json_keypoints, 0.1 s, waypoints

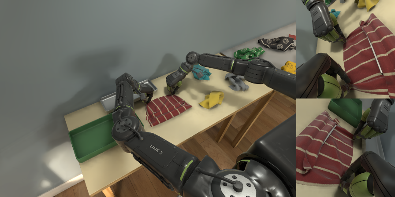R 600 -71 793, -2 1 -100, 17 99 1, 0, tips 15 43 122, 17 52 124, 7 45 63, -10 43 56, -22 42 51. L 607 96 806, 0 0 -100, -17 99 0, 0, tips 13 -41 122, 17 -53 124, 7 -45 63, -10 -43 56, -22 -41 51. Base. Camera 53 390 1515, 59 -32 -74, -50 -87 -2
{"right": {"points": [601.8, -73.1, 913.1, 598.1, -81.2, 793.0, 601.4, -61.5, 793.2], "thumb": [15.2, 43.1, 122.2], "index": [16.9, 51.5, 123.6], "middle": [6.7, 45.2, 62.7], "ring": [-9.9, 42.6, 55.9], "little": [-21.9, 41.9, 51.0]}, "left": {"points": [607.7, 95.9, 926.0, 605.7, 105.5, 806.0, 609.1, 85.8, 806.0], "thumb": [12.5, -41.3, 122.1], "index": [16.6, -53.2, 123.6], "middle": [6.5, -44.8, 62.7], "ring": [-10.1, -43.4, 55.7], "little": [-21.8, -41.5, 51.0]}, "base": [0.0, 0.0, 0.000]}

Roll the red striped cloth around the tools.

{"right": {"points": [600.9, -72.5, 916.2, 597.2, -81.0, 796.1, 600.5, -61.3, 796.3], "thumb": [18.4, 63.9, 112.4], "index": [21.1, 31.1, 113.2], "middle": [6.6, 44.4, 63.7], "ring": [-10.0, 42.8, 55.5], "little": [-21.1, 41.1, 51.8]}, "left": {"points": [607.8, 98.2, 928.0, 605.8, 107.8, 808.0, 609.2, 88.0, 808.0], "thumb": [17.6, -62.3, 112.9], "index": [20.6, -32.5, 113.3], "middle": [6.5, -44.2, 63.4], "ring": [-10.2, -43.7, 55.4], "little": [-21.1, -40.4, 52.1]}, "base": [0.2, -0.8, 0.000]}
